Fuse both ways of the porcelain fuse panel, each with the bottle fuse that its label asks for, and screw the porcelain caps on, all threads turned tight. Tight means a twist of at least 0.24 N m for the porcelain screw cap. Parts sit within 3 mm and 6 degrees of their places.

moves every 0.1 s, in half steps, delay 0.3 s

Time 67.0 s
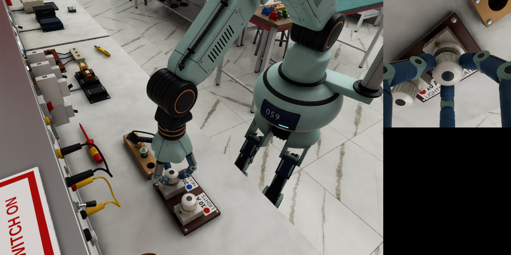C542 R490631353500600500558500581035t500475646i522513646m477513646e543518399

R500500500500460498500t500498501i502501501m498501501
R500500500500430498500t500498501i502501501
R500500500500406500500
R502500500500396500500t500499500
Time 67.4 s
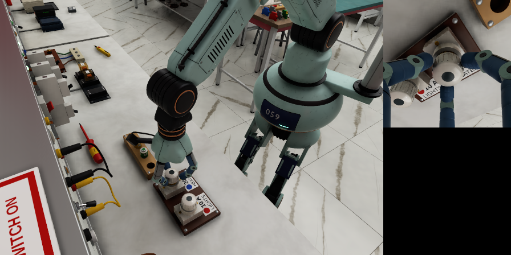C542 R491631353500600500549500587039t500473646i524514646m476514646e543518399

R502500500500396500500
R500500500500394498500
R500500500500394498500
R500500502500394500500
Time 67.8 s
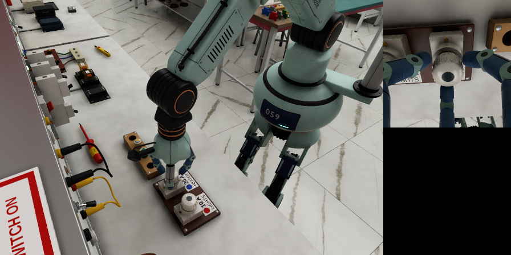C542 R491631353500600500482500598042t500471647i525514647m475514647e543517399

R500500502500392500500
R500498500500392498500
R500500500500396498500
R500500500500396500500
